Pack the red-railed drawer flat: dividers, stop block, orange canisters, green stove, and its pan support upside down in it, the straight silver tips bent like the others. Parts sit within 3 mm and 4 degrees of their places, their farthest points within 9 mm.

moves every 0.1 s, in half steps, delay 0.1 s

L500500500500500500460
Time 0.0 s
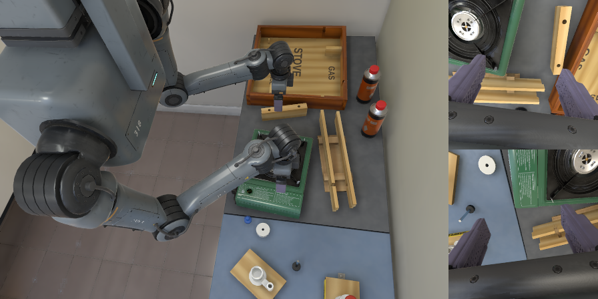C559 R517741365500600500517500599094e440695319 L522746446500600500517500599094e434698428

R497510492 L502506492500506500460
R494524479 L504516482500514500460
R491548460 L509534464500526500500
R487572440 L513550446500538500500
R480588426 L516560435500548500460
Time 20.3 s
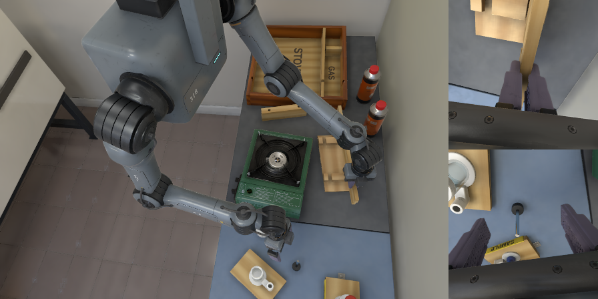C559 R514780321514599493543500590094e420718349 L584789375500600500600500497011e522706435

L500460500
L500480500
hold
L500500500
hold
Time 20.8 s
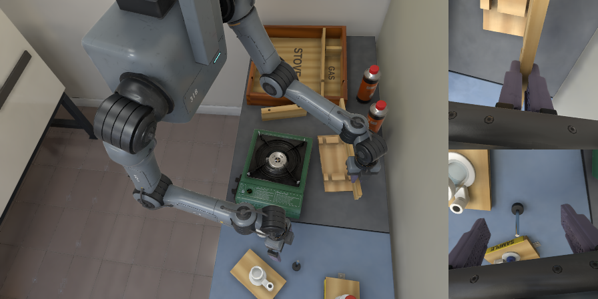C559 R514780321514599493543500590094e420718349 L584779375500600500600500497011e520708436

B499500500
B493505501
B482513501
L498502508503500499500 B470522501
B461529502
B457533502
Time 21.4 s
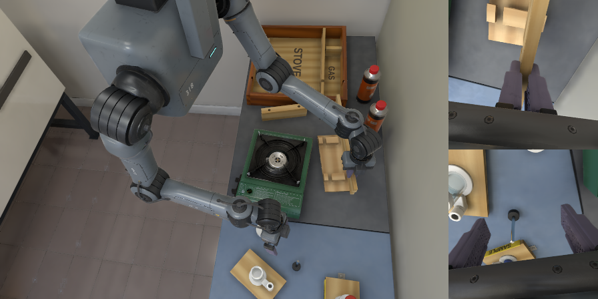C559 R510779328514599493543500590094e416718357 L580779383500600500600500497011e515707444

B457533502
L501498498 B461529502
B468523502
B479515501
hold
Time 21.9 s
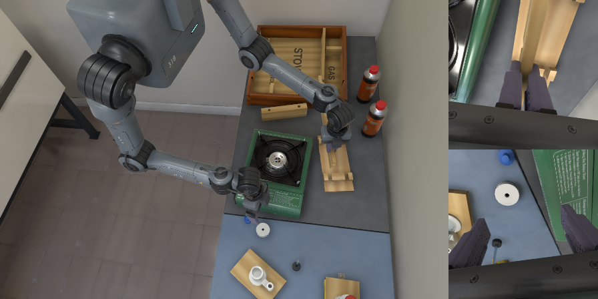C559 R498780354514599494542500591094e404718381 L567780409500600500600500498011e502707469

hold
hold
hold
hold
hold
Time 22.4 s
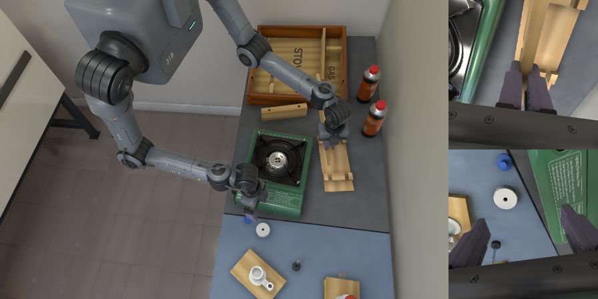C559 R497780355514599494542500591094e403718383 L566779411500600500600500498011e501707471

hold
L503500517500492500500
L508500539500484500500
L511502568502472501500
L516500590502460501500
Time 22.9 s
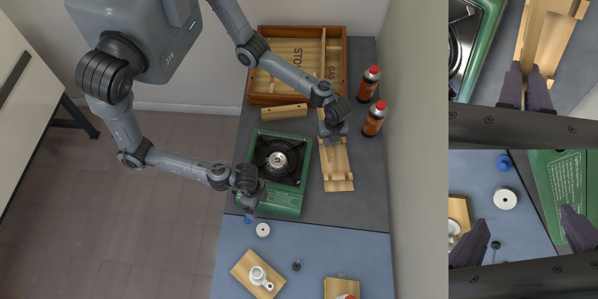C559 R497780355514599494542500591094e403718383 L567779415500600500600500504011e500709473

L520500605500454500500
L522502611501452498500
L521502612503452499500
L521500612502452501500
L521500612502452501500
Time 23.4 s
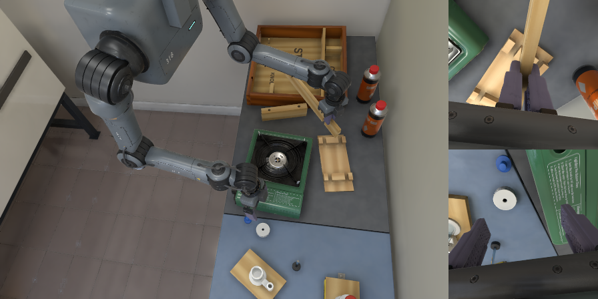C559 R497780355514599494542500591094e403718383 L572780443501600500589499545011e492714485

L521500612502452501500
L521500612502452501500
L522500611500452500500
L522502611500452500500
L522502611502452501500
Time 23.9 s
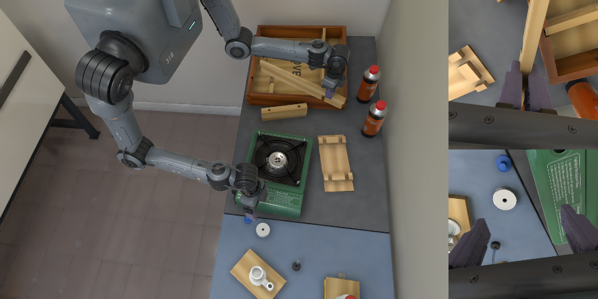C559 R497780355514599494542500591094e403718383 L577780474500600499559500581011e489716492

L519500607502454501500
L517500597502458501500
L513500573502468501500
L510498547502480501500
L506500521502490501500
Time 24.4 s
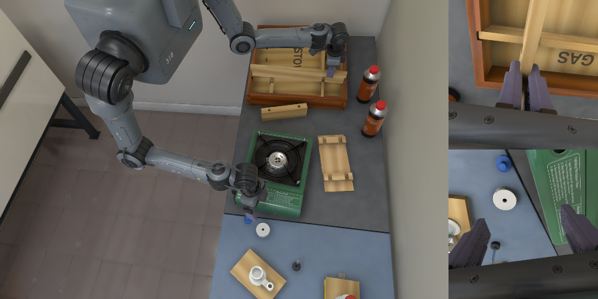C559 R497780356514599494542500591094e403718383 L582780502500600500521500598011e492715497

L502500505
hold
hold
L499504502497500501500
L499508502
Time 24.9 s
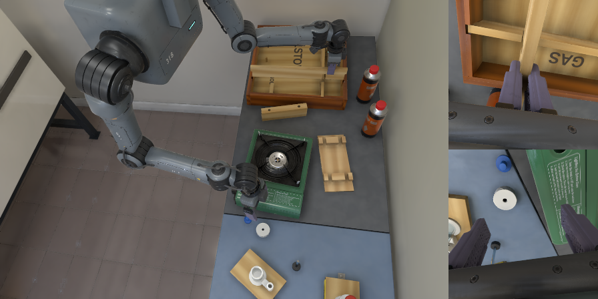C559 R497780355514599494542500591094e403718383 L583780504500600501517499599011e493714498

L498512499
L500516500
L500516500
L500510500
L500504500
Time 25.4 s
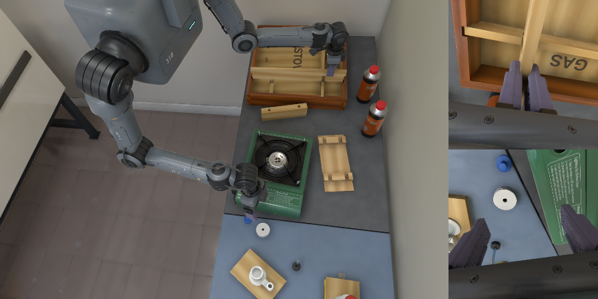C559 R497780355514599494542500591094e403718383 L583784504500600499517501599011e493714498

hold
L500500500499500502500
hold
hold
L500502500
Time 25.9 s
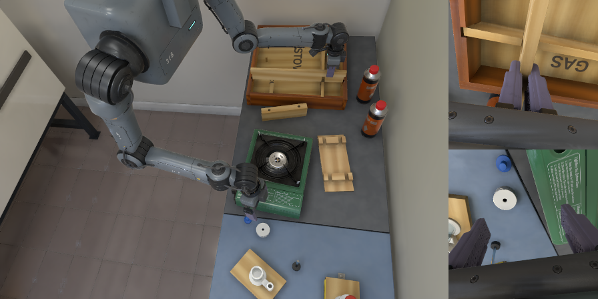C559 R497780355514599494542500591094e403718383 L583785504500600499517501599011e494714497

L500504500
L500508500
L500512500
L500512500
L500510500
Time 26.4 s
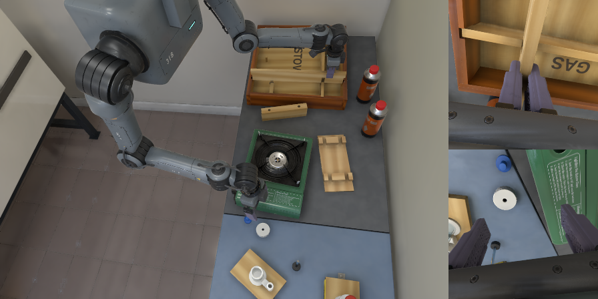C559 R497780355514599494542500591094e403718383 L583787504500600499517501599011e494714497

hold
hold
L500502500
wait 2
L500502500
L500506500
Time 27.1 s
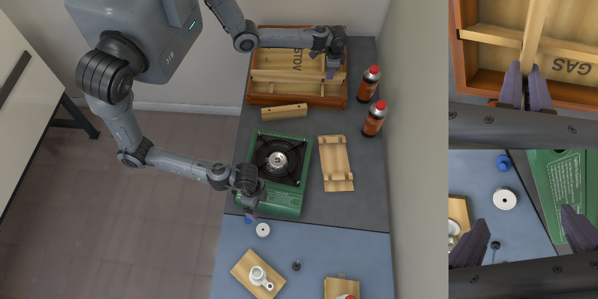C559 R497780355514599494542500591094e403718383 L583788504500600499517501599011e495714498

L500512500
L500516500
L498514499
L500510500
hold
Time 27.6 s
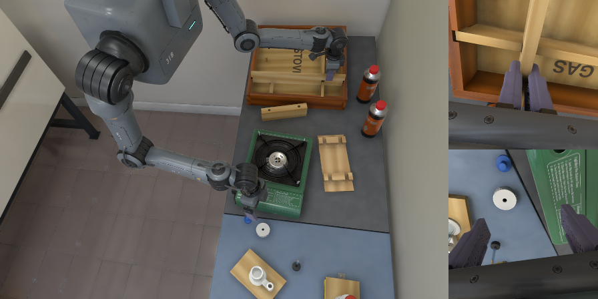C559 R497780355514599494542500591094e403718383 L583791504500600499517501599011e495714498

L500502500
hold
hold
L498506499
L498512499
L500516500
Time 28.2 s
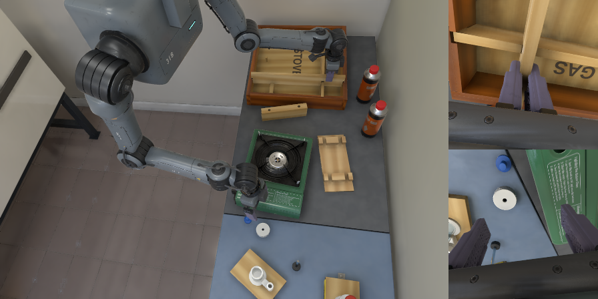C559 R497780356514599494542500591094e403718383 L583792504500600499517501599011e496714498

L500514500
L500510500
hold
hold
hold
L500504500
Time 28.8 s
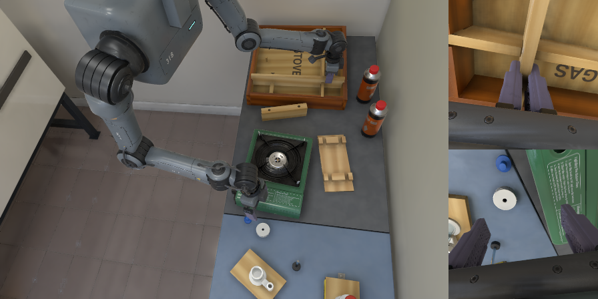C559 R497780355514599494542500591094e403718383 L583795504500600499517501599011e497713498

L500508500
L500514500
L500518500
L499522497
L499522497
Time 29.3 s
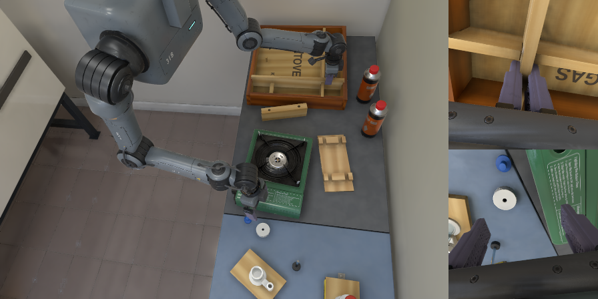C559 R497780356514599494542500591094e403718383 L583798505500600499517501599011e498713498

L500518500
L500514500
hold
hold
L500500500
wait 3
L500500500500500500519
hold
hold
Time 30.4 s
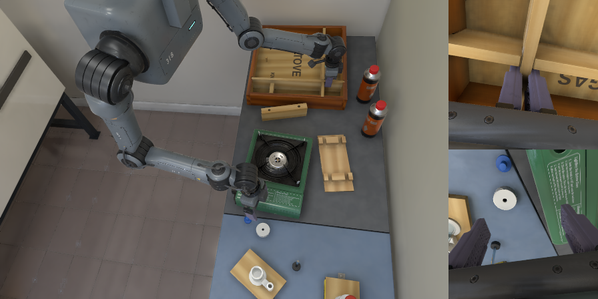C559 R497780355514599494542500591094e403718383 L583801504500600499517501599011e499712498

hold
hold
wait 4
L502500501
hold
hold
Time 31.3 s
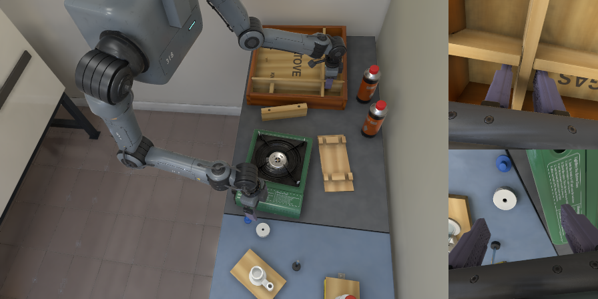C559 R497780355514599494542500591094e403718383 L583801504500600499517501599030e499712498

hold
L498490499
L498478499
L498460499
L495444497
L477444487500498500500
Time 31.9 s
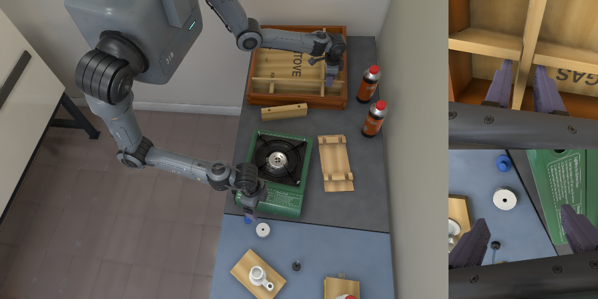C559 R497780355514599494542500591094e403718383 L583796504500600499517501599030e497713498

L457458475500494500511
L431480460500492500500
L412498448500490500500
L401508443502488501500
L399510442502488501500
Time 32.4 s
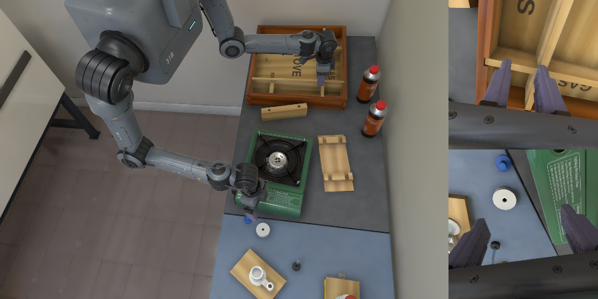C559 R497780355514599494542500591094e403718383 L569786496501600499511501599040e479718495

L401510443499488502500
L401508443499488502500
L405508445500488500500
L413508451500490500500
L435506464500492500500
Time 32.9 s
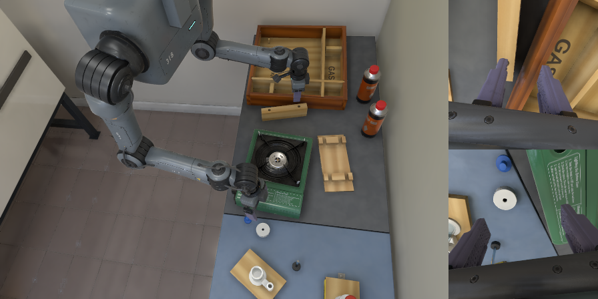C559 R497780355514599494542500591094e403718383 L541789480500600500499500600041e454718497

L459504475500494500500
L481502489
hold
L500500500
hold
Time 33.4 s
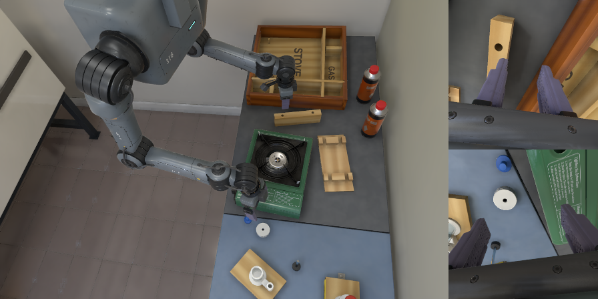C559 R497780355514599494542500591094e403718383 L531790474501600500495500600041e446716501

L496500498
L485500490
L466500479500502500500
L441500465500504500500
L427500458500504500500
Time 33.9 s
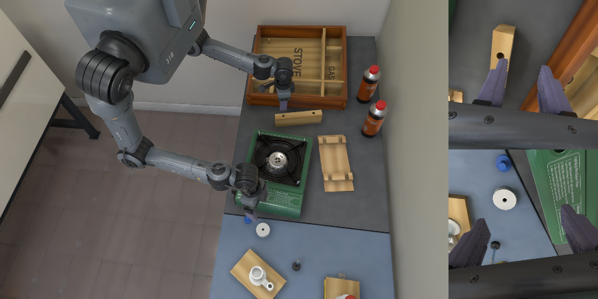C559 R497780355514599494542500591094e403718383 L527790472500600500495500600041e444715502

L436500462
L455500474500502500500
L480500486
L494500495
L500500500499500502500
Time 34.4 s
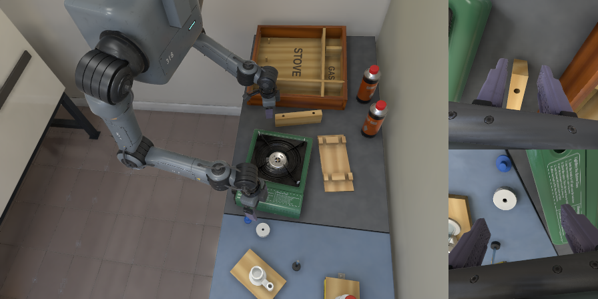C559 R497780355514599494542500591094e403718383 L513790463501600500498500600041e440713510

hold
hold
L500510500
L500520500
L498532499
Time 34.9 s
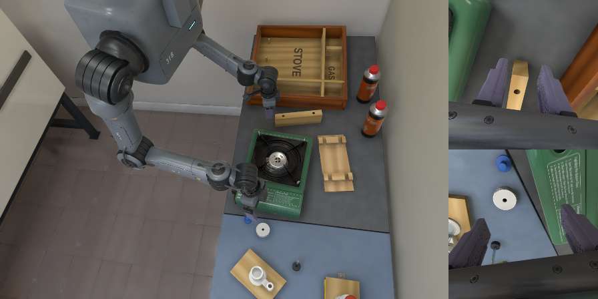C559 R497780356514599494542500591094e403718383 L513791463500600500498500600041e439713509

L498542499
L500544500
L500538500
L500528500
L500518500
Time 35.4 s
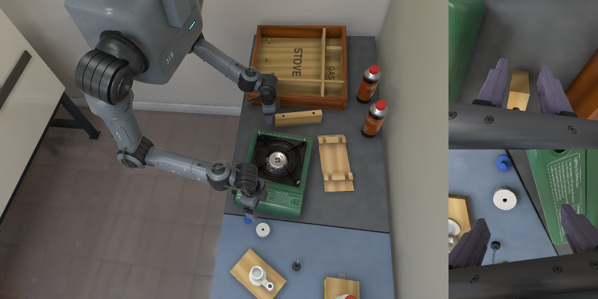C559 R497780355514599494542500591094e403718383 L513801463500600500498500600041e439714504

hold
hold
L502500501500500500460
hold
L500500500
hold
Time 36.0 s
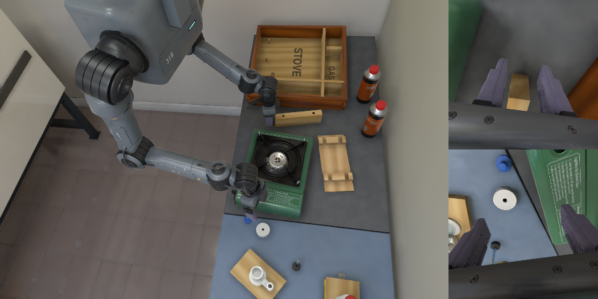C559 R497780355514599494542500591094e403718383 L513803463500600500498500600041e440714502

hold
hold
hold
hold
hold
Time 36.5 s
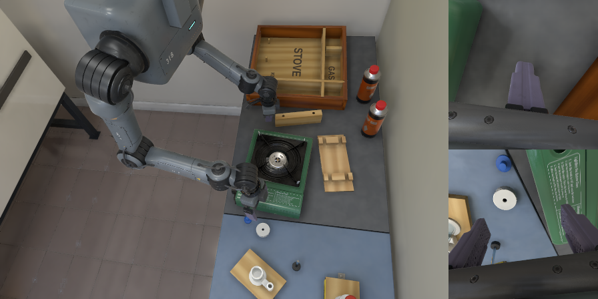C559 R497780355514599494542500591094e403718383 L513803463500600500498500600000e440714503

hold
L500488500500500500540
L504472500500500500540
L520460501500500500540
L538454501500500500540
L569460500500500500540
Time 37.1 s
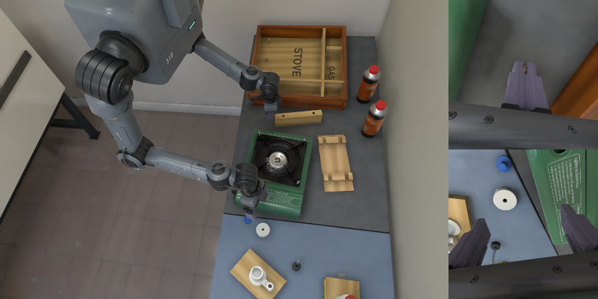C559 R497780356514599494542500591094e403718383 L516797463500600500498500600010e440714504

L593472501500500500536
L604482502
L599486502
L577490502
L551494500
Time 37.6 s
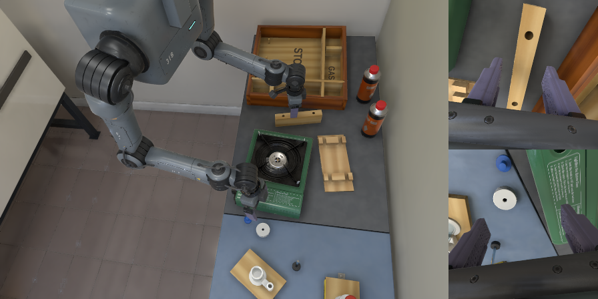C559 R497780355514599494542500591094e403718383 L541790464500600500498500600054e457718497

L522498500
L506500501
hold
hold
L500508500
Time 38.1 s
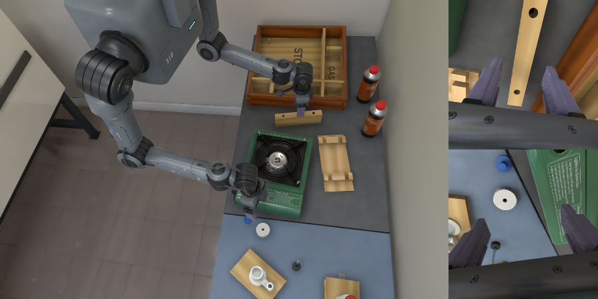C559 R497780355514599494542500591094e403718383 L545790464500600500498500600054e462719495

L500520500
L498532499
L498542499
L500544500
L499538502
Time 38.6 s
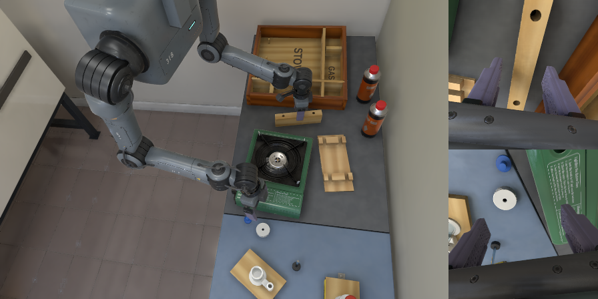C559 R497780355514599494542500591094e403718383 L545798464500600500498500600054e463719493

L499528502
L500518500
hold
hold
L500500500500500500460
L500500500500500500460
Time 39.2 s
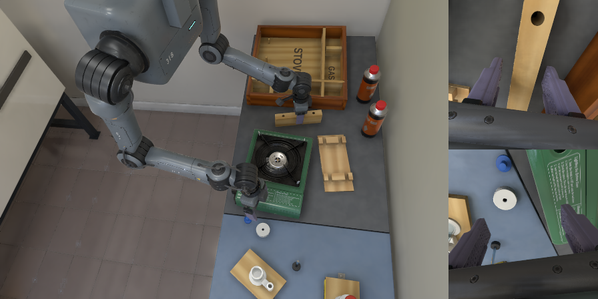C559 R497780355514599494542500591094e403718383 L545803464500600500498500600054e465718491

L500500500500500500460
hold
L500500500500500500460
hold
hold
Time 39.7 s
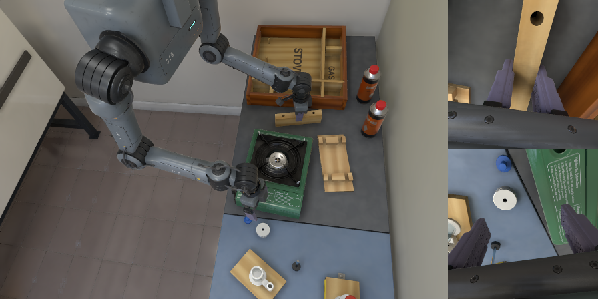C559 R497780355514599494542500591094e403718383 L545803464500600500498500600027e465718491

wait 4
L500490500
L500474500
L500452500
L499432502
L497420510500496500500
